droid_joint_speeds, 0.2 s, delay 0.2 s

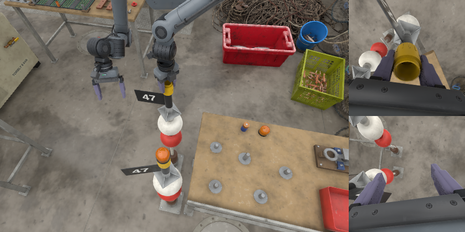R joints -8 10 -2 134 43 -104 140, 410 -299 1110, 43 5 -90, 10 -100 0, 94. L joints 113 -7 -124 105 -49 14 -122, 364 -55 1114, -1 0 -100, -61 79 0, 50. Torso joints 611. Base. Camera 932 -14 1808, -51 -1 -86, 0 100 -1

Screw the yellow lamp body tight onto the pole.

[0.00, 0.00, 0.00, 0.00, 0.00, 0.00, 0.00, 0.00, 0.15, -0.11, -0.15, 0.02, 0.25, 0.07, -1.25, 0.31, 0.000, 0.000, 0.000, 0.00]
